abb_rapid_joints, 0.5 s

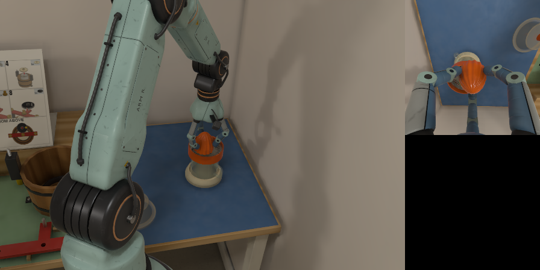R joints 38 24 109 7 42 -105, 349 -290 194, -1 0 -100, 47 88 -1, 48, tips 0 -32 146, 27 16 146, -28 17 146. Torso joints 272. Base. Camera -492 -40 879, 77 -22 -60, -23 -97 6
MoveAbsJ [38.4,23.9,108.7,6.9,41.8,-105.3], vmax, fine, tool0;
g_MoveTo 48.0;
Set_thumb [0.0,-31.7,146.2];
Set_index [27.2,15.6,146.0];
Set_middle [-28.5,16.6,145.9];
Set_torso [272.2];
Set_base [0.0,0.0,0.0];

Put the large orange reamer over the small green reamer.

MoveAbsJ [36.5,31.3,96.3,6.3,46.4,-102.6], vmax, fine, tool0;
g_MoveTo 33.2;
Set_thumb [0.0,-18.0,141.7];
Set_index [9.8,5.7,138.9];
Set_middle [-10.7,5.5,138.6];
Set_base [0.1,0.0,0.0];
